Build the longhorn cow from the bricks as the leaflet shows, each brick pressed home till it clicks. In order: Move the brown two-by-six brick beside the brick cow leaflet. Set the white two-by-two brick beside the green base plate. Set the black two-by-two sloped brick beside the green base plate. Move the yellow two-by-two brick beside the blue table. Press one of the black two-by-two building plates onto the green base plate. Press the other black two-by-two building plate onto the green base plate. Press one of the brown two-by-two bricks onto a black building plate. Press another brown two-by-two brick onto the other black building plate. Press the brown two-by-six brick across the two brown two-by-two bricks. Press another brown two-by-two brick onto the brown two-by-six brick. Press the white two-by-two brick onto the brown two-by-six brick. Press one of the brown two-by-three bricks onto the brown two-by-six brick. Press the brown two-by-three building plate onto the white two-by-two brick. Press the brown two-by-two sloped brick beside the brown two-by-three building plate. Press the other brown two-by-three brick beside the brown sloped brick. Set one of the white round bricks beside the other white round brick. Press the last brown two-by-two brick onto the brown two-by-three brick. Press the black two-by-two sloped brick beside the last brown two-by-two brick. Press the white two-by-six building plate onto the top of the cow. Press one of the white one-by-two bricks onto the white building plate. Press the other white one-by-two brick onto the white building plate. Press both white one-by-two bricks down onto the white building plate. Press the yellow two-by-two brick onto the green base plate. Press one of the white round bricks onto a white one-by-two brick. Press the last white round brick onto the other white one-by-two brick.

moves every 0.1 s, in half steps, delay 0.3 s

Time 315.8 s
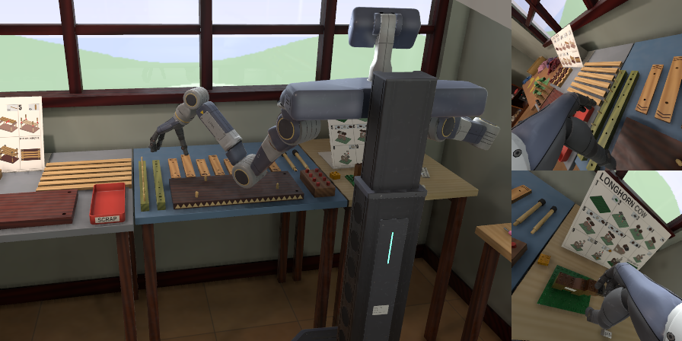C523 R620658690500600491507509599025t514519624i515574625m506543574r490540566l479539560e692628648 L424656673501600500592500461096t515512623i521394624m504394625r487393622l472396602e494660637

B501509491
B502509491
B505520479
B508534465
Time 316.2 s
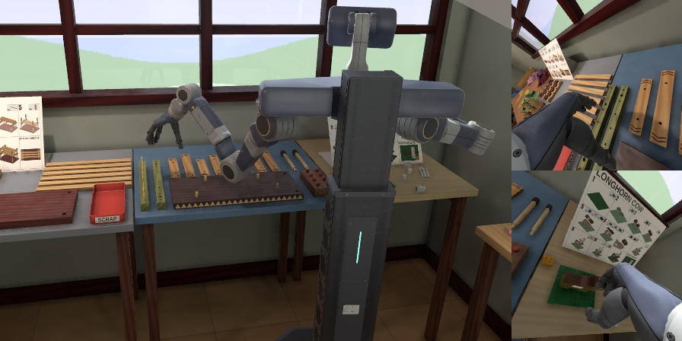C523 R617658687499599490514510598025t514519624i515574625m506543574r490540566l479539560e686628639 L420656685501600500589499454096t515512623i521394624m504394625r487393622l472396602e487660644

B511546454
B514554447
B515557443
B515555444
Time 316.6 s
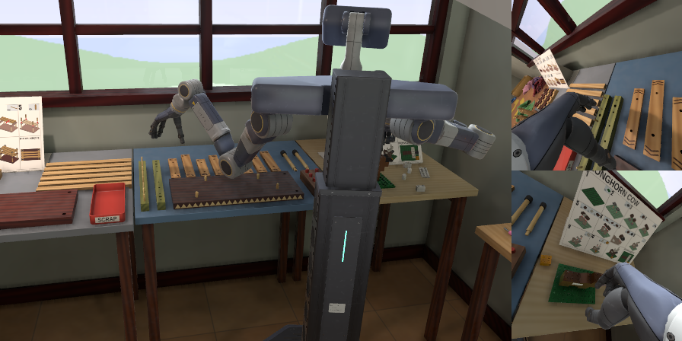C523 R615658684497599490524510597025t514519624i515574625m506543574r490540566l479539560e677628632 L418655702500600500584500445096t515512623i521394624m504394625r487393622l472396602e480660655

B513550448
B511542456
B508532467
B505520480
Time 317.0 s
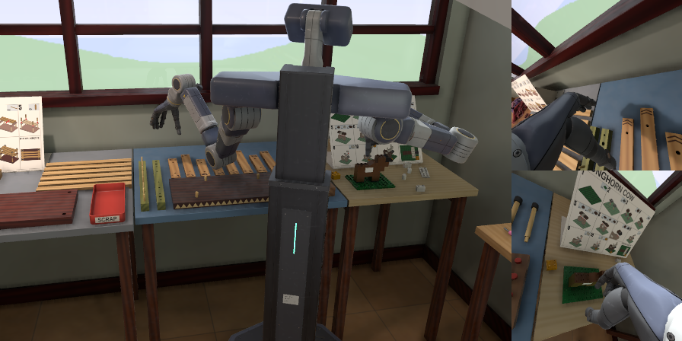C523 R606658682496599491540510591025t514519624i515574625m506543574r490540566l479539560e659628619 L415656733501600500573499432096t515512623i521394624m504394625r487393622l472396602e469660676

hold
hold
B500500500
Rt501498501i500503501
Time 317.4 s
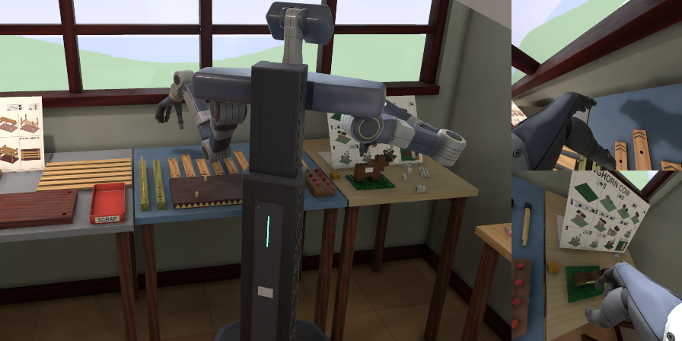C523 R602658682496599491546510588025t514519624i515574625m506543574r490540566l479539560e651628614 L416656746501600500568499427096t515512623i521394624m504394625r487393622l472396602e466660684

Rt501490502i500512502
Rt500480501i500519501
Rt500474499i500524498
Rt500479497i500519497
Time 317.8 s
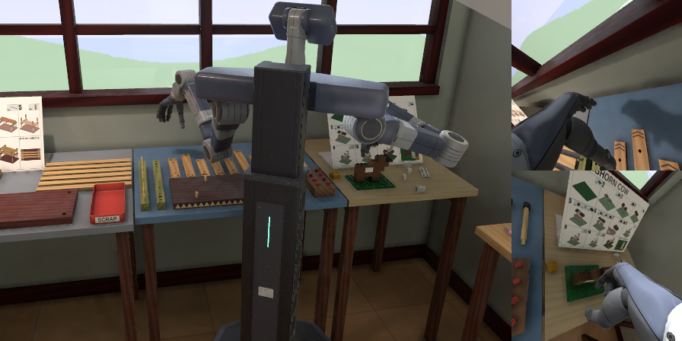C523 R603658681495599491546510588031t515516625i515579626m506543574r490540566l479539560e651628615 L417656745500600500568500427096t515512623i521394624m504394625r487393622l472396602e466660684

hold
hold
hold
Rt500499500
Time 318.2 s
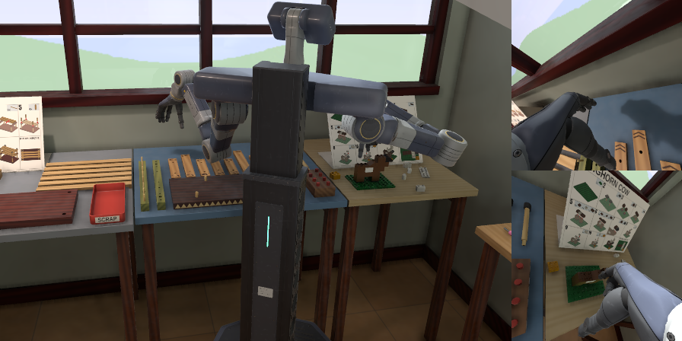C523 R603658681496599491546510588069t515490623i515604624m506544574r490540566l479539560e651628615 L417656745500600500568500427096t515512623i521394624m504394625r487393622l472396602e466660684

hold
hold
hold
R520500509502510499500t500502500i501500500
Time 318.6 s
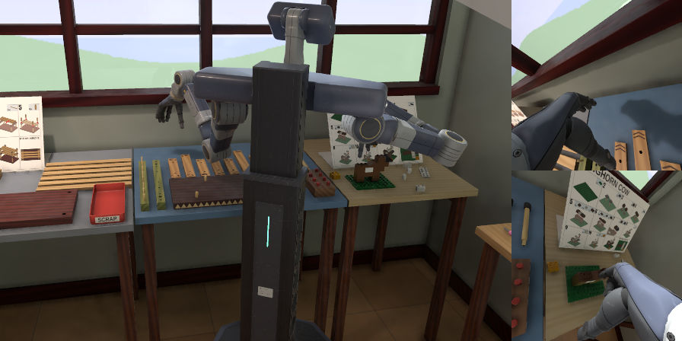C523 R603658681496599491546510588071t515488623i515604624m506544574r490540566l479539560e651628615 L417656746500600500568500427096t515512623i521394624m504394625r487393622l472396602e466660684

R540502522502518499500t500505502i500495502l500500499
R551504529503524500500t500519504i500481504m500500498r500501498l501501498
R557504534504528499500t500505501i500497500m500500501r500501500l501500500
R560502534504530499500t500505501i500499500m499500500
R560502534504530499500t500496498i500506498m500500501r500500501l500500501e501492507
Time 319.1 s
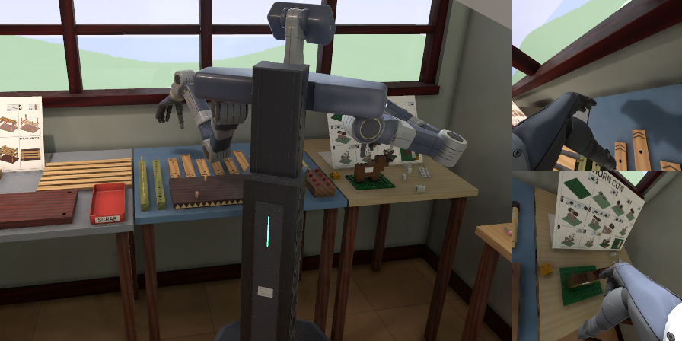C523 R609658685495600492554509584066t515491624i515600625m506544574r490540566l478539560e651629614 L417656745500600500568500427096t515512623i521394624m504394625r487393622l472396602e466660684

R560504534503528498500t500503500i500496500
R560504534505528496500t500515501i500484501m500500497r500500497l500500498
R560502534505530496500t500502499i500498499m500500501r500499500l500500499
R560502534504530499500t500507500i500494500m500500499r500500499l500500499
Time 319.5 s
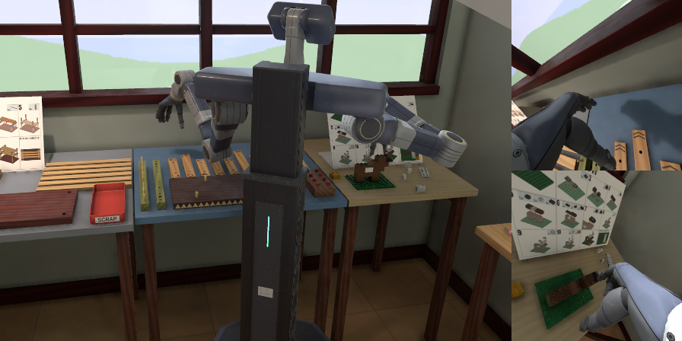C523 R622659693494600496572507569057t515498625i515596626m506544574r490541566l479539560e651628615 L417656746500600500568500427096t515512623i521394624m504394625r487393622l472396602e466660684

R560502534504528499500t500494499i500505499m500500502r500500502l500500501
R560504534503528498500t500502500i500496500m500500501r500500501e497492525
R560502534503530498500t500515499i501484499m500500498r500500499l500500499e497488528
R559502535506530498500t500500498i500498492m500501500r500500501l500500501e495490529
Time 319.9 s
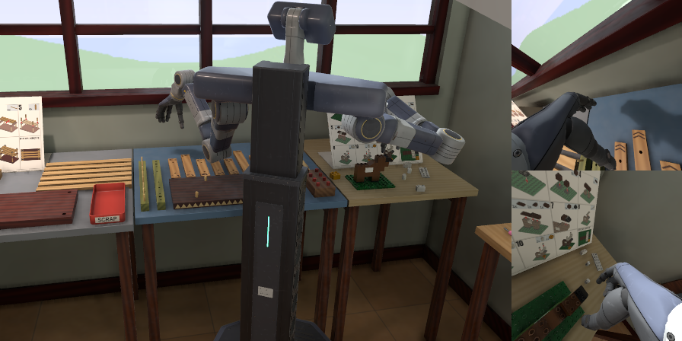C523 R636660701495600500585505552044t515506625i515587626m506544573r490540565l479539558e650628620 L417656746500600500568500427096t515512623i521394624m504394625r487393622l472396602e466660684

R559502535506528498500t500498494i500503492m500500501r500500501l500500501
R559504532503528498500t500495492i500507492
R559502532503530498500t500500493i500500493
R560502534503530498500t500504491i500496493
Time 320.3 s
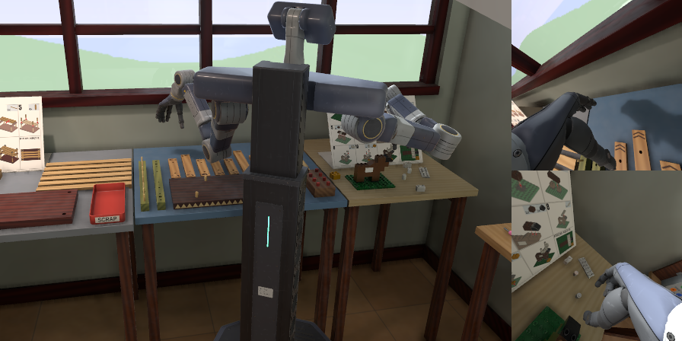C523 R650661710496600504595502531036t515511624i515579622m506544573r490540566l479539559e649626626 L417656746500600500568500427096t515512623i521394624m504394625r487393622l472396602e466661684

R560504534506528498500t500505491i500496493
R560510534506528498500t500506492i500496495
R559522535503528498500t501505495i501496497e474488551
R557536534503528498500t500503500m500500499l500500499e468492556
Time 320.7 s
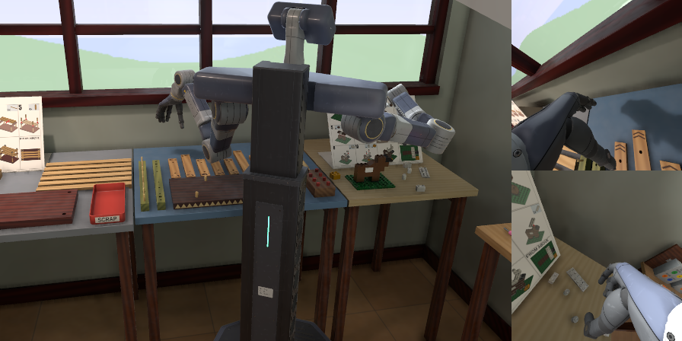C523 R663662718498600506600501509036t516511614i515580612m506543575r490540566l478539560e646624635 L417656746500600500568500427096t515512623i521394624m504394625r487393622l472396602e466660684

R547562527503524498500t500509499i501491497m500500497r500500498l501500498e464508549
R532586518503516498500t500503499i500499500m500500499r499500500l501500500e464524539
R516588508503508498500t501506497i501494498m500500499r500500499l500500499e471532528
R504578499t501498499i500503501m500500502r500500501l500500501e480530513
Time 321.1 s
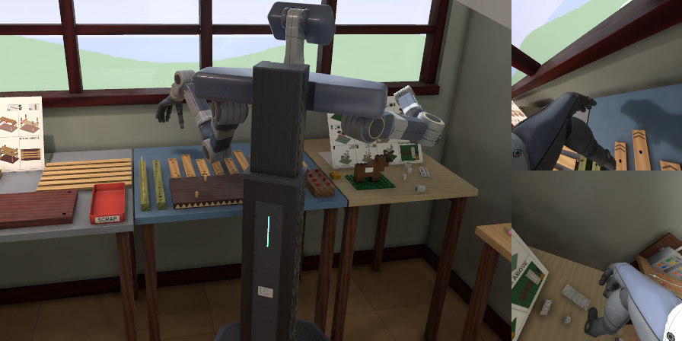C523 R676668726501600509599501488028t516517608i516576608m506544574r490540566l478539559e640623646 L417656746500600500568500427096t515512623i521394624m504394625r487393622l472396602e466661684

R499558496
R499536496500500500500i499504501m500500501
R499518498
hold
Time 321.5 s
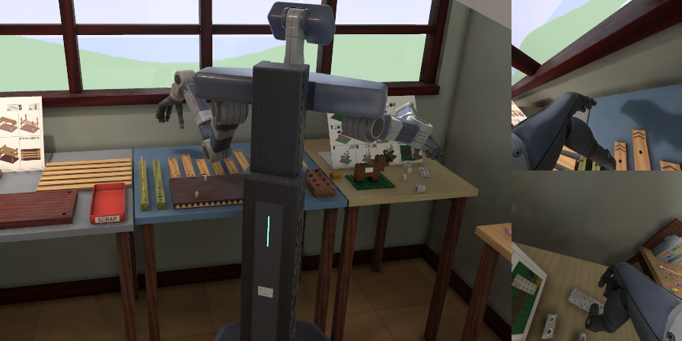C523 R680687728502599510598500482021t517521606i517572607m506543574r490540566l479539559e635629649 L417656746500600500568500427096t515512623i521394624m504394625r487393622l472396602e466660684

hold
hold
hold
hold
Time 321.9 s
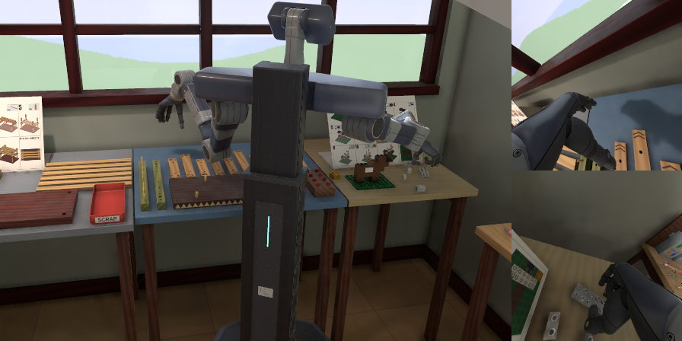C523 R680690728502599510598500482025t517520606i516575607m506543574r490540566l479539560e634630650 L417656745500600500568500427096t515512623i521394624m504394625r487393622l472396602e466660684

R499512498
R500526500
R500528500
R499522498
R499518498
R500516497
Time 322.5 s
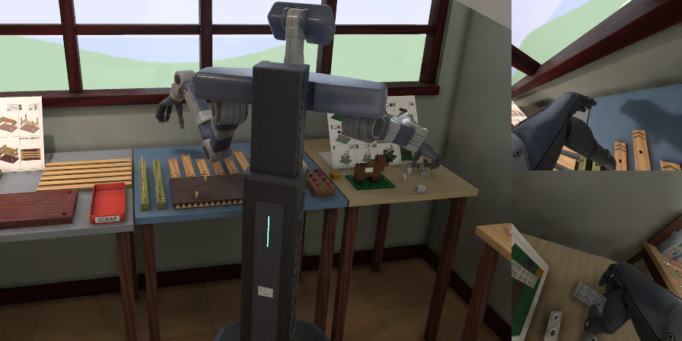C523 R680695728502599510598500482025t517520606i516575607m506543574r490540566l479539560e632632652 L417656746500600500568500427096t515512623i521394624m504394625r487393622l472396602e466660684

R500510497
hold
hold
Rt500503500i500496500
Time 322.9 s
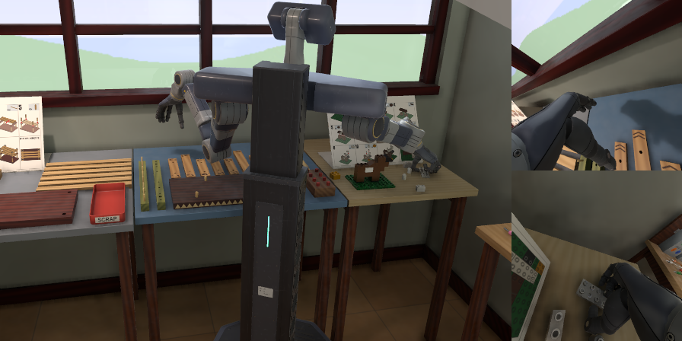C523 R680698728502599510598500482025t517519606i516575607m506543574r490540566l479539560e631633652 L417656745500600500568500427096t515512623i521394624m504394625r487393622l472396602e466660684

Rt500504500
Ri500495500
Ri500496501
Ri500496501
Rt501503500i501495500
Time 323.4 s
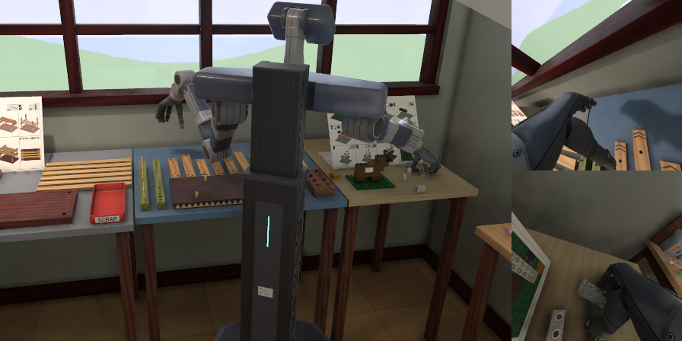C523 R680698728502599510598500482021t516522606i517571607m506543574r490540566l479539560e631633653 L417656746500600500568500427096t515512623i521394624m504394625r487393622l472396602e466660684

Rt501503500i501495500
Rt500501500i500499500
Rt500502500i500498499m500500498r500500498l500500498
Rt500503499i500497498m500500497r500500497l501500497
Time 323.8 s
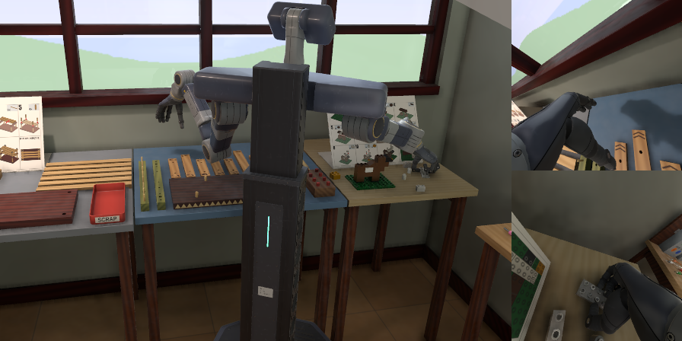C523 R680698728502599510598500482016t517524606i517567608m506543574r490540566l479539560e631633653 L417656745500600500568500427096t515512623i521394624m504394625r487393622l472396602e466660684

Rt500504499i501495499m500500497r500500497
Rm500500497r500500497l501501497
Rm500500497r500500497
hold
Rm500500497r500500497l500500498
R499498498
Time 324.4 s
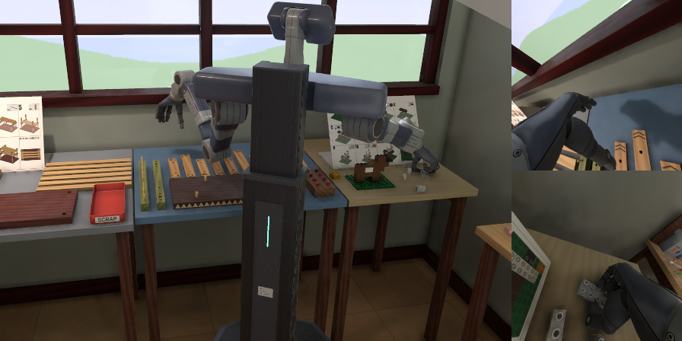C523 R680698728502599510598500482016t517525606i518567608m506544570r490540562l479540556e631633653 L417656745500600500568500427096t515512623i521394624m504394625r487393622l472396602e466660684

R499480498m500500497r500501498l500501498
R498454497
R492426493502498499500
R481408489500496500500m500501499r499501499
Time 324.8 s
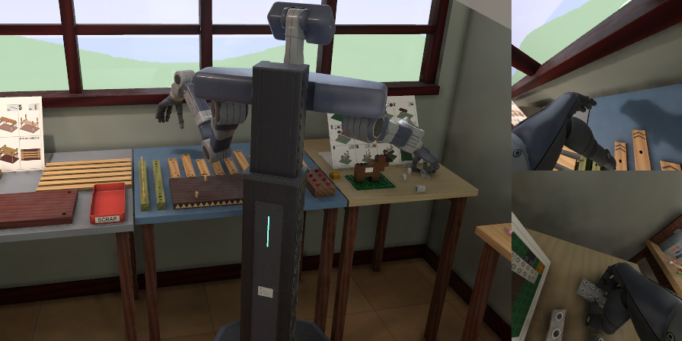C523 R680697728502599510598500482015t517525607i518567608m506544566r490540559l479540553e631632652 L417656746500600500568500427096t515512623i521394624m504394625r487393622l472396602e466660684

R460410478500492500500e537476466
R438420470500488500500e538482457
R421442461498484501500e529496456
R408460458498482501500e522506460
